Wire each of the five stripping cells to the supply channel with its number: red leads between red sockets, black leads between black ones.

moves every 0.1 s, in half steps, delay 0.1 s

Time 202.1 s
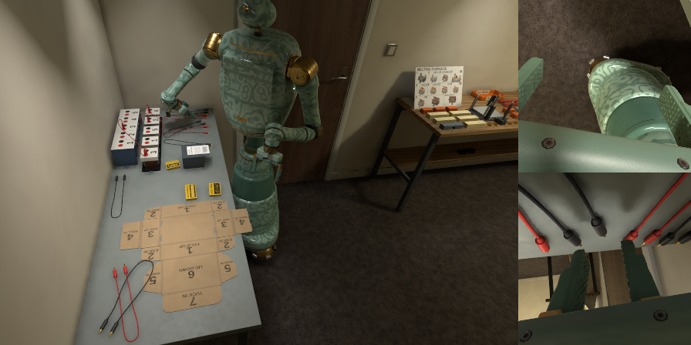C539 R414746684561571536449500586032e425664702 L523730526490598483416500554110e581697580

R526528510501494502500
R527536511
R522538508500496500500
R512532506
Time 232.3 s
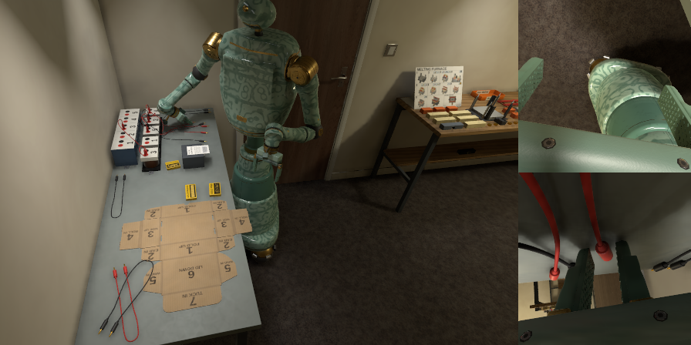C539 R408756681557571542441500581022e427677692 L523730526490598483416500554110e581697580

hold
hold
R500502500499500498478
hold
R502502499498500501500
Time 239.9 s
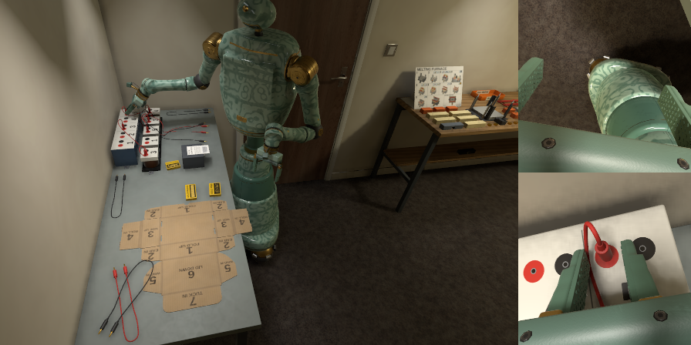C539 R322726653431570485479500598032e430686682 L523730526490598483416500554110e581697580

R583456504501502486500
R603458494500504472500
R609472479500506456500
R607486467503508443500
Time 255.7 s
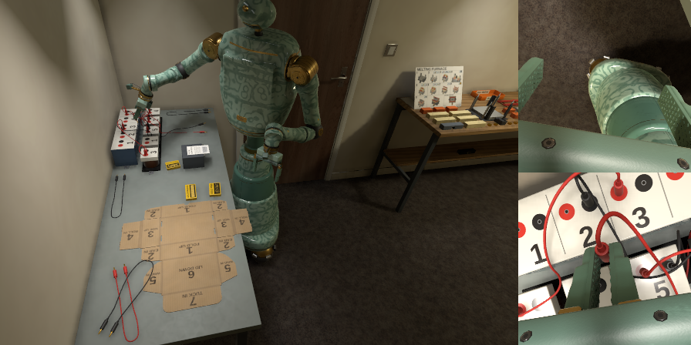C539 R348708606448585496491499600011e404670678 L523730526490598483416501554110e581697580

R421548431496498537500
R454558455497498528500
R482552481499498514500
R499534496
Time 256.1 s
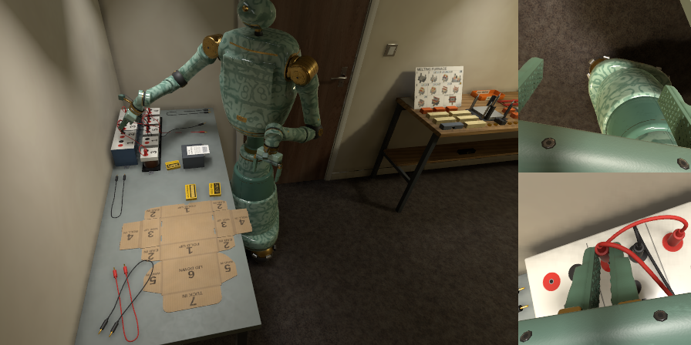C539 R335717594431572494491500600011e402676664 L523730526490598483416500554110e581697580

hold
R501504502500500500500
hold
hold
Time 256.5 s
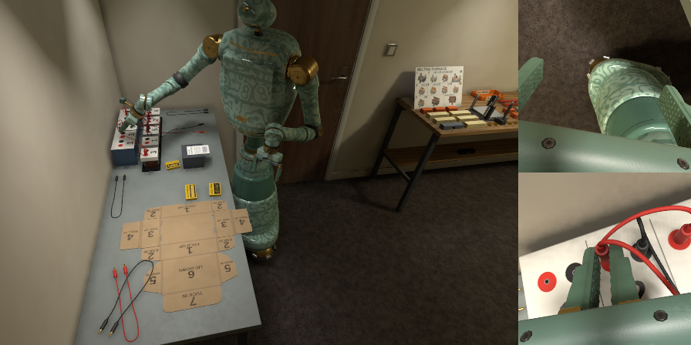C539 R335720594430572493490500600011e403677663 L523730526490598483416500554110e581697580

R498508501
R500514503
R500514503
R500512500
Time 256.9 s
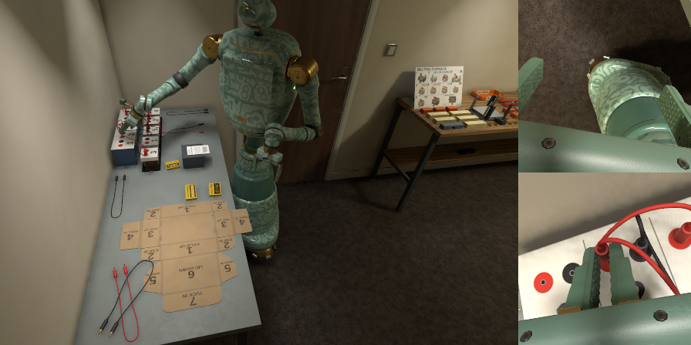C539 R334722594431572493490500600011e403678663 L523730526490598483416500554110e581697580

R500510500
R500512500
R500508500
hold
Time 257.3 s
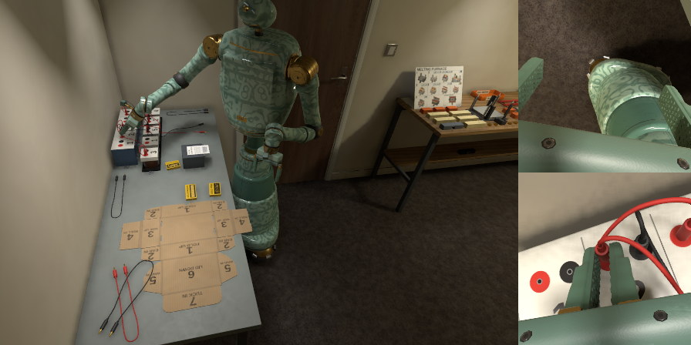C539 R334723594430571493490500600011e404678663 L523730526490598483416500554110e581697580

hold
R498518501
R498532501e499502498
R498534501
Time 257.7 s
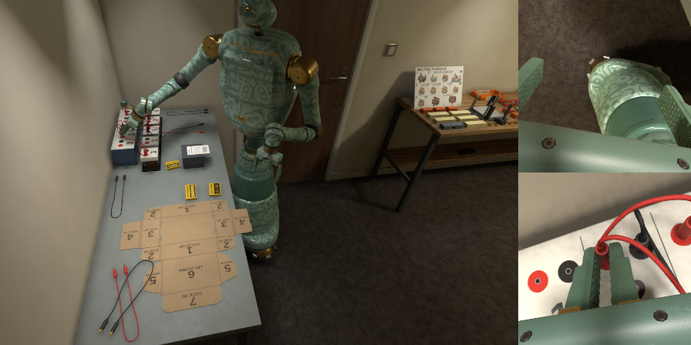C539 R334725594430571493490500600011e404678663 L523730526490598483416500554110e581697580

R498536501
R498536501
R500528500
R500520500
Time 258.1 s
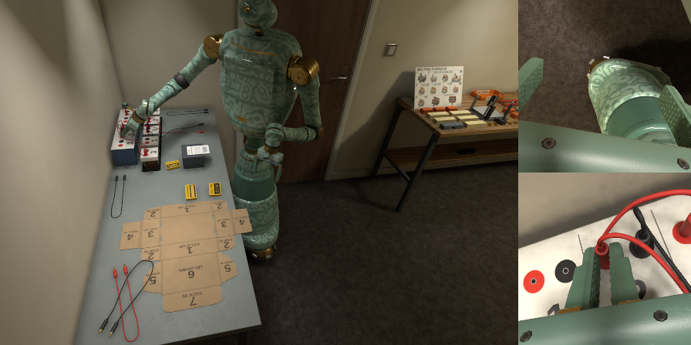C539 R334726594428569493490500600011e404679662 L524730526490598483416500554110e581697580

R500510500
R500506500
R500502500
R500500500
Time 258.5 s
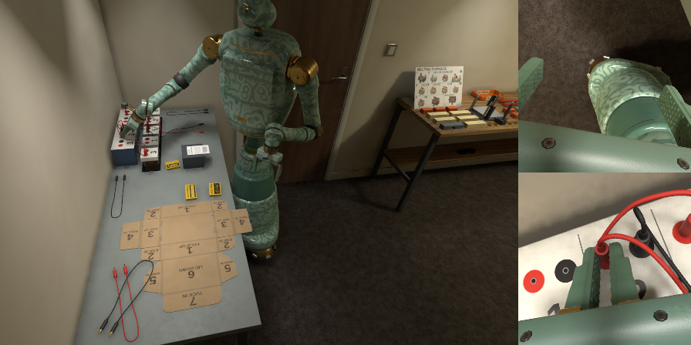C539 R334726594430571493490500600011e404679663 L523730526490598483416500554110e581697580

hold
hold
R500500500499500498521
R500502500
hold
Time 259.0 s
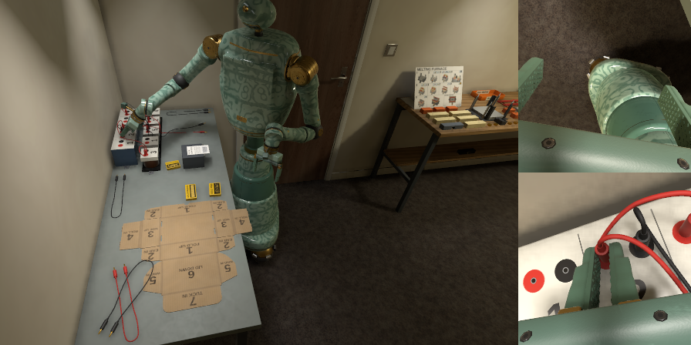C539 R334726594430571493490500600019e404679663 L523730526490598483416500554110e581697580

hold
R514488501
R539470504
R565458520503498495500
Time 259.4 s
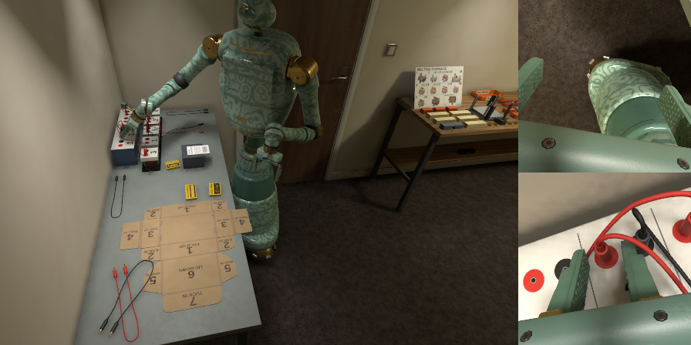C539 R335726594431572493490500600032e404679663 L523730526490598483416500554110e581697580

R583454546509494482500e511482558
R589462575515490467500e503462577
R584478597519486454500e498442587
R581490612523484446500
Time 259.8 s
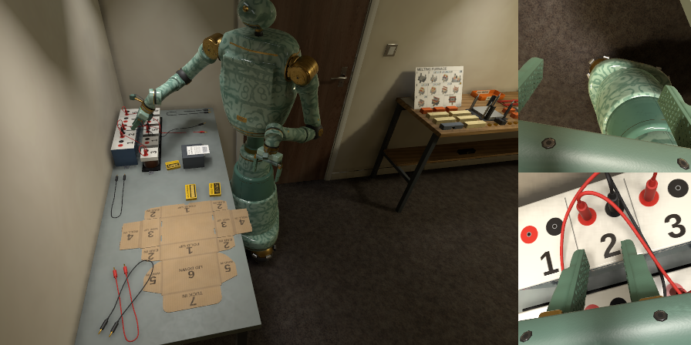C539 R351717603440580494486497599032e406675675 L523730526490598483416500554110e581697580

R582492617524484444500
R583500613524484444500
R590514608523484443500e520454556
R594530604523482443500e525470544
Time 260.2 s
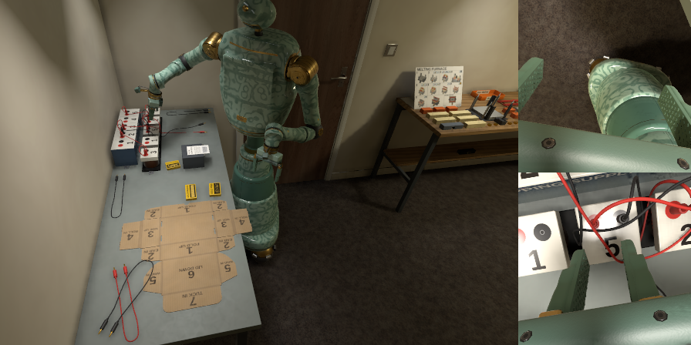C539 R368716626474596503471489595032e407661692 L523730526490598483416500554110e581697580

R596542600523484443500e522478534
R598546598525484441500e513478526
R598546598525484441500e509482518
R596544597524482444500e506484513
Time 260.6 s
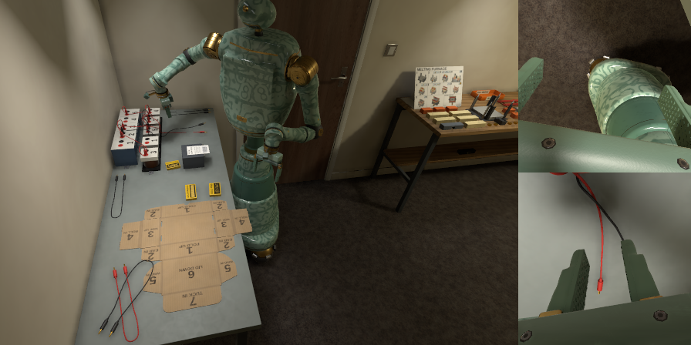C539 R390725649517596520453490588032e413655701 L523730526490598483416500554110e581697580

R596544597523482446500e503490507
R590552592521486450500e508510501
R580568582517488458500e521534494
R566568565513490469500e525544490
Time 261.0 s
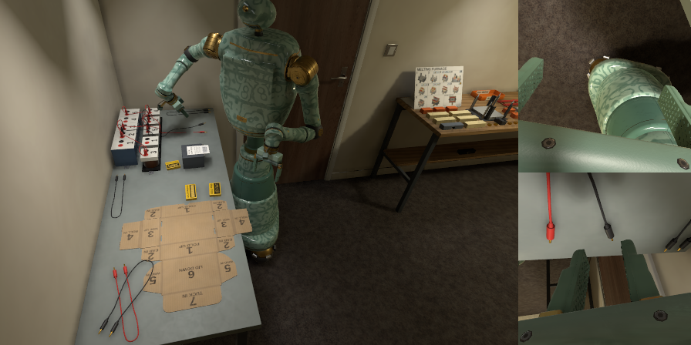C539 R407734666544582536442496581032e415655702 L523730526490598483416500554110e581697580

R546554545508494481500
R525532524505496491500
R510514510
hold
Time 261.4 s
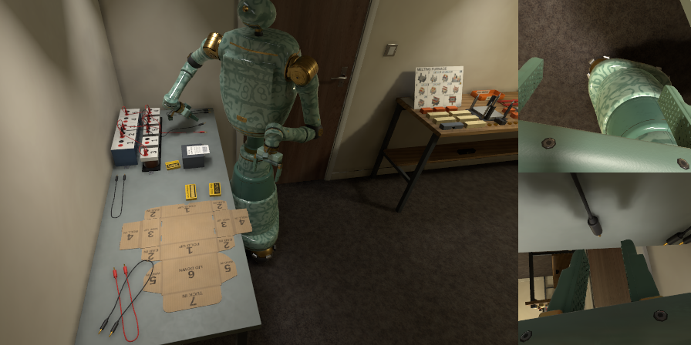C539 R418745677555571544438500578032e419663700 L523730526490598483416500554110e581697580

hold
hold
R516512507500502500490
R530528512500504500500
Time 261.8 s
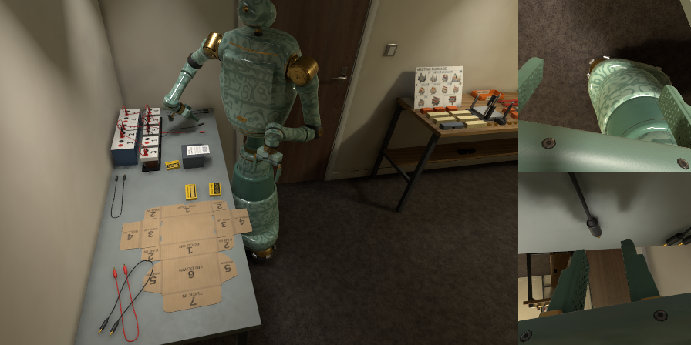C539 R418746677555571544437500578032e419663700 L523730526490598483416500554110e581697580

R534540511
R526540507498502501500
R514532504
R503520500e515518493
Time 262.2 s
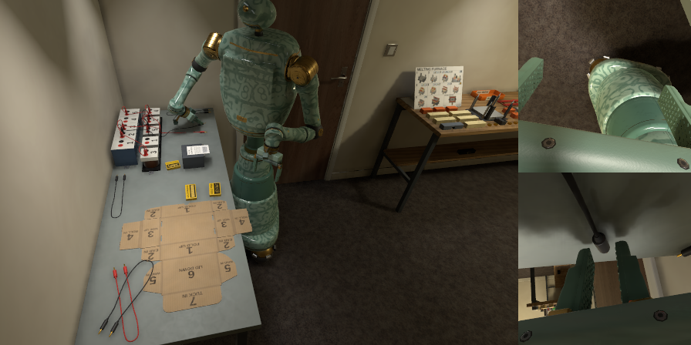C539 R424754679556571543439500579022e425668700 L523730526490598483416500554110e581697580

hold
R500502500
hold
hold
R500502500500500500478
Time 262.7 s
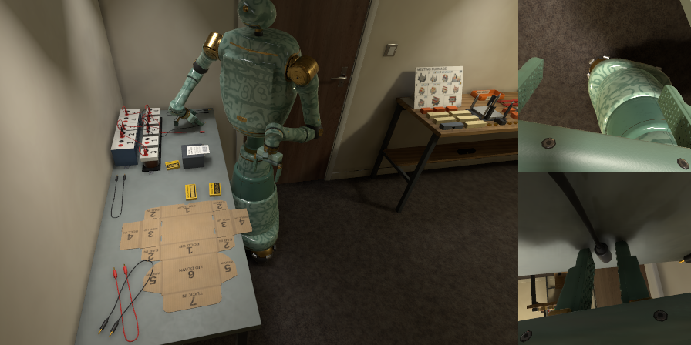C539 R424756679556571543439500579022e427670699 L523730526490598483416500554110e581697580

hold
hold
hold
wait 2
R494470499498502504500
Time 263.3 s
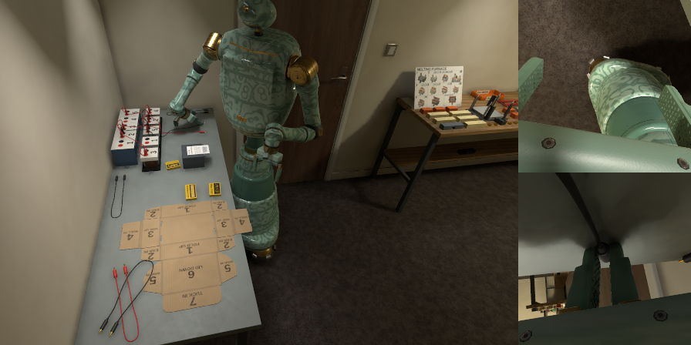C539 R424756679556571544439500579011e427670699 L523730526490598483416500554110e581697580

R479438499495504509500
R444422494486504524500e495432545
R412422486479508540500e519440546
R392422482473508550500e556474537
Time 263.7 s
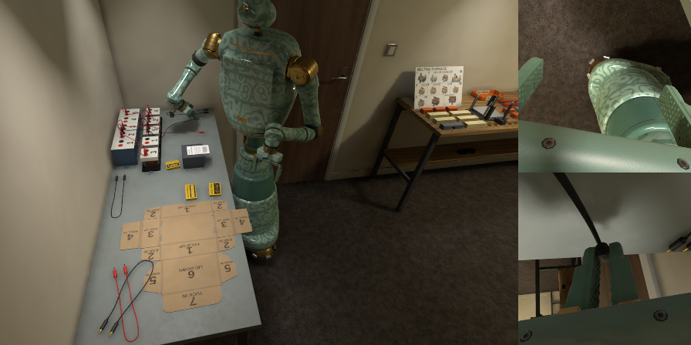C539 R416744678547580537441498581011e425661705 L523730526490598483416500554110e581697580

R384424481472508554500e585520519
R380426482471510557500e589554495
R381426483471510557500e567558481
R381422483473510555500e544548478
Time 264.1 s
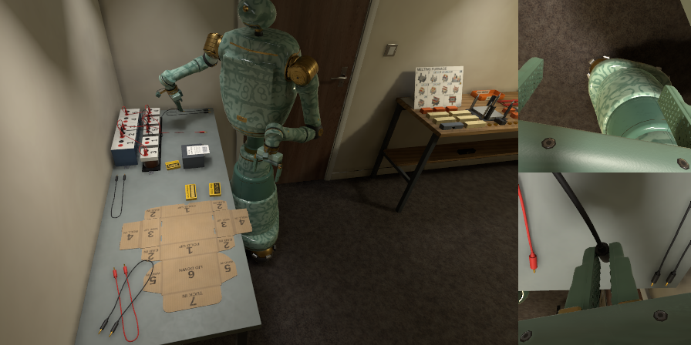C539 R392728674514598515449494586011e440662709 L523730526490598483416500554110e581697580

R378422483473510555500
R373426480473510555500
R370438479475508551500
R366458477478508546500e464534462
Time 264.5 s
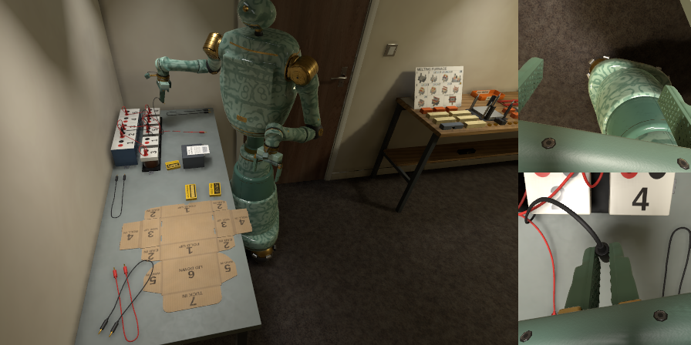C539 R367712670477597496457493590011e444671704 L523730526490598483416500554110e581697580

R360478477482506541500
R359488475482506538500
R359494475482506538500
R374516478480506539500
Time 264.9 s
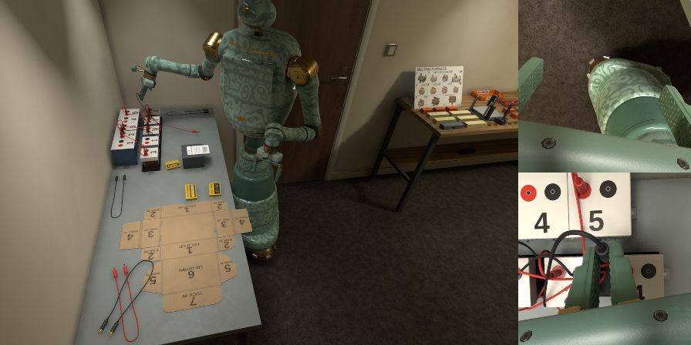C539 R338708666451586485463495593011e434677695 L523730526490598483416500554110e581697580

R395542482482506538500
R437554489487506529500
R472548494494504515500
R494530499
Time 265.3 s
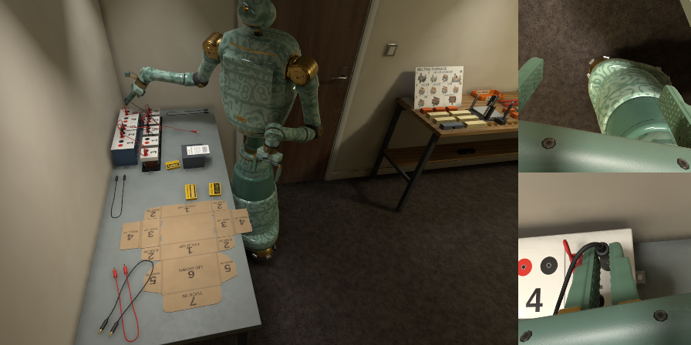C539 R320717663434572479467497594011e428684684 L523730526490598483416500554110e581697580

hold
hold
hold
R500508497498500501500
R500518497
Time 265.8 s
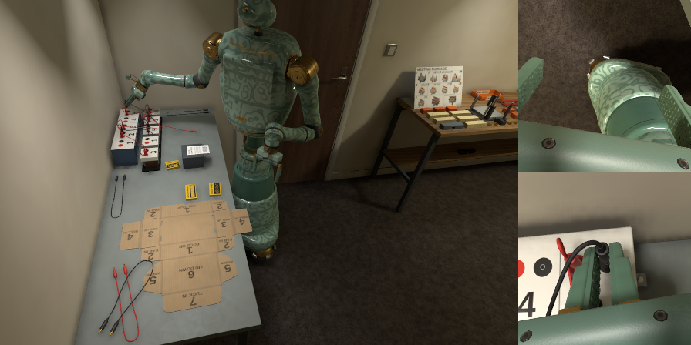C539 R320719663433571479467497594011e429685682 L523730526490598483416500554110e581697580

R500518497
R502514499
R502512499
R500510500
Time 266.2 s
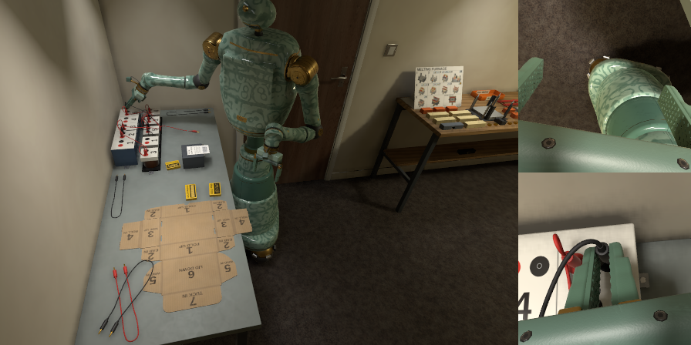C539 R320723662432570478467498594011e429686681 L523730526490598483416500554110e581697580

R500506500
R500506500
hold
hold
R500518500
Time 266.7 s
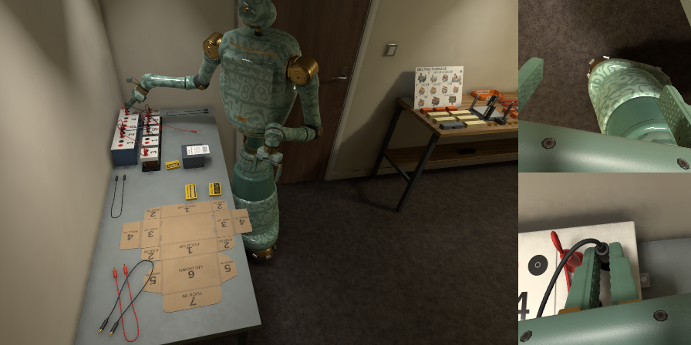C539 R320723662432570478467498594011e429686681 L523730526490598483416500554110e581697580

R500530500
R500534500
R498536501
R498536501
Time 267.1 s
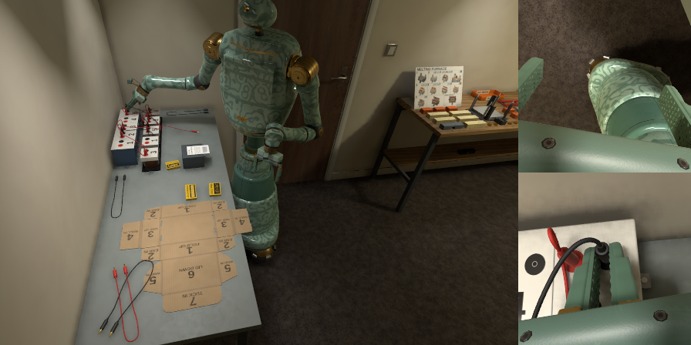C539 R320725662431569478467498594011e430687680 L523730526490598483416500554110e581697580

R498526501
R498518501
R501510502
R501504502
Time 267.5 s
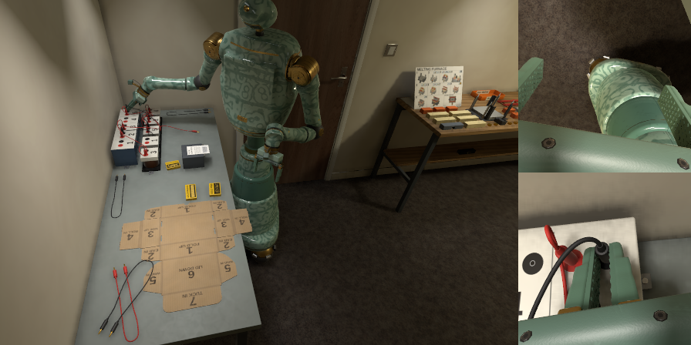C539 R320726662431568477467498594011e430687680 L523730526490598483416500554110e581697580

R500502500
R500500500
hold
hold
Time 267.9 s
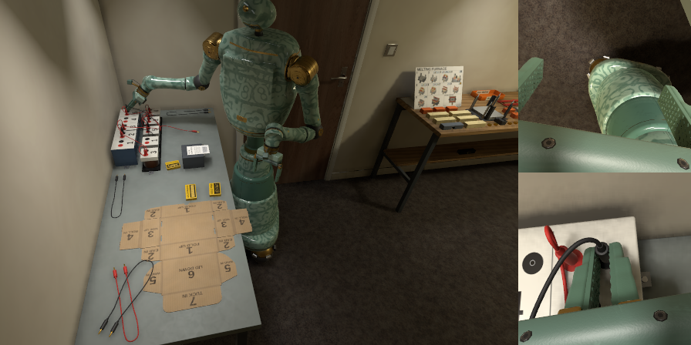C539 R320726662432570478467498594011e429686681 L523730526490598483416500554110e581697580

R500500500502500499521
R501502502
hold
hold
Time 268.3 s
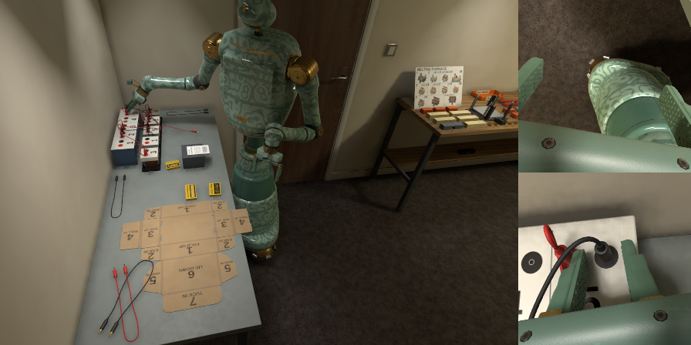C539 R320727662432570478467498594032e429686680 L523730526490598483416500554110e581697580

R513488503
R534468511498500501500
R565456527501500494500e553498534
R592454544508500481500
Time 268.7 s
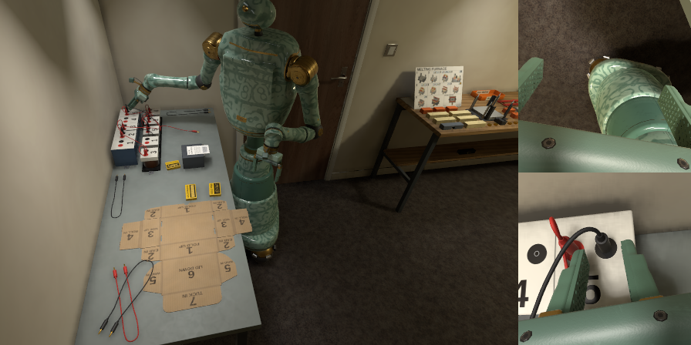C539 R325722664432570478467498594032e433686682 L523730526490598483416500554110e581697580

R603464558519500466500
R601478565530502458500
R598490567538504451500
R595494570543506452500
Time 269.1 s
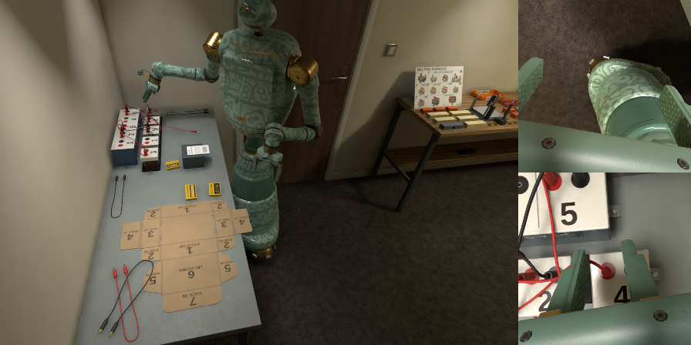C539 R348716677455589495467489594032e442677698 L523730526490598483416500554110e581697580

R598504570545506451500e495448545
R606522571544510449500
R616536571538512449500
R622542571531514446500e509466526
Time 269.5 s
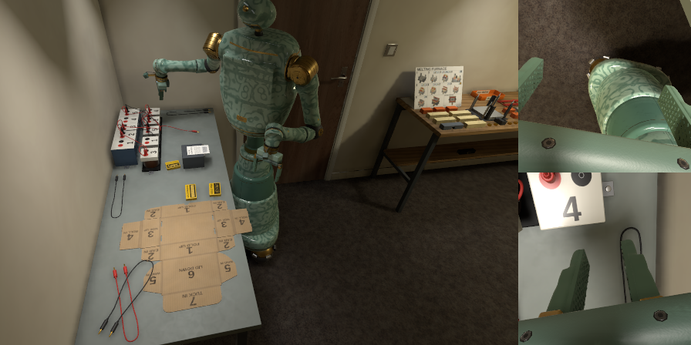C539 R367718690484596522467473590032e442669705 L523730526490598483416500554110e581697580

R625544569520516442500e514488511
R627546565509516438500e513492507
R626546560500514436500e509486511
R626544560491510435500e504484512
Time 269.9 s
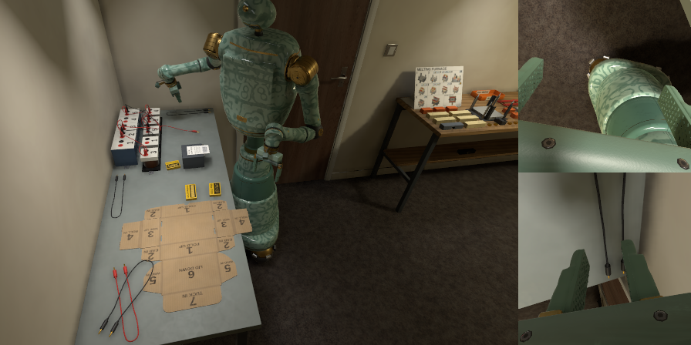C539 R392728704525591533465477591032e446666708 L523730526490598483416500554110e581697580

R618552556488508440500e506500501
R606566551489506452500e509524485
R587568540493502462500e506532479
R562554529498500476500e500524484
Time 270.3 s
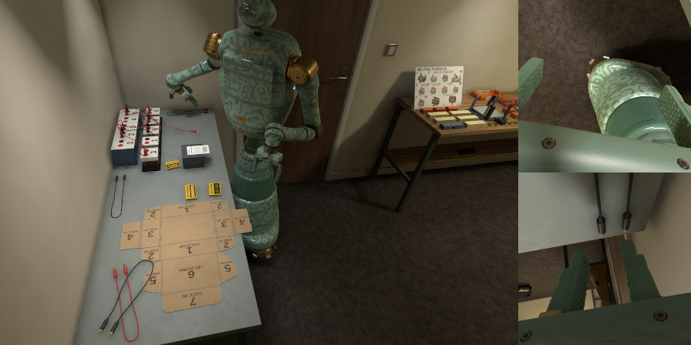C539 R416740715560576524465497594032e447666708 L523730526490598483416500554110e581697580

R534532516500500487500
R512512506502500496500
R504502502
hold
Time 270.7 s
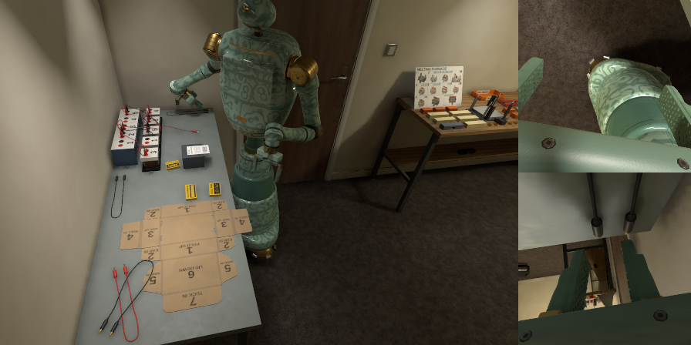C539 R422746718566571524465501594032e447670706 L523730526490598483416500554110e581697580

hold
R513514503500490500493
R528528506500480500500
R529538505500478500500
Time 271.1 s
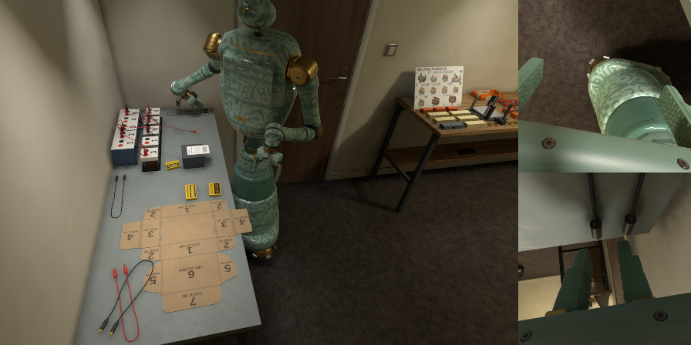C539 R424748719565571528461500592025e448670705 L523730526490598483416500554110e581697580

R523540502500484500500
R511532501500492500500
R504520502
R500508500
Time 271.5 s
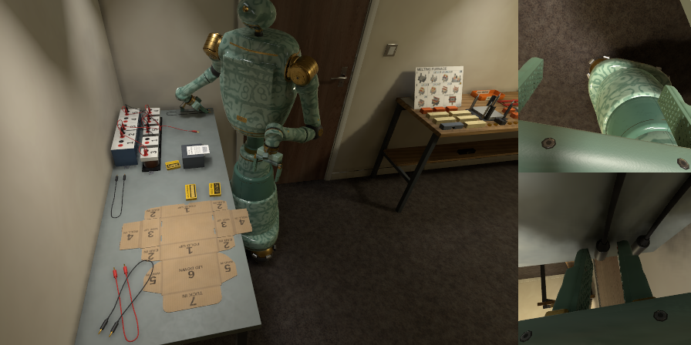C539 R428755719562570534452500588025e452674703 L523730526490598483416500554110e581697580

R500504500500500503500
hold
hold
R500502500500500500475
